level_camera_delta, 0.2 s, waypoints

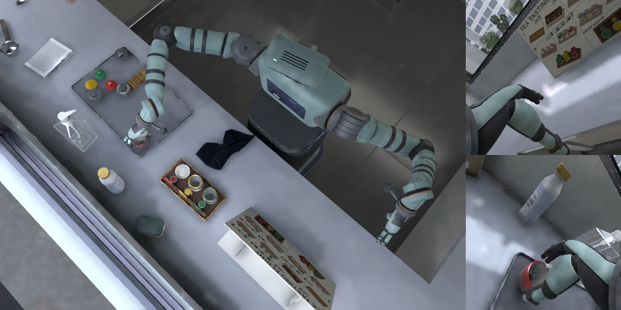R -345 1424 568, 0 100 0, -89 0 -45, 64, tips 13 1 105, 18 77 105, 3 77 105. L 548 1334 210, -1 100 0, 40 0 92, 81, tips 13 10 103, 18 -89 104, 3 -89 105. Base. Camera 1479, 2 94 34, 100 -2 0

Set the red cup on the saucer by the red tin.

R501511501500500500492t500504500i500495500m500495500 L500500500 B500500500
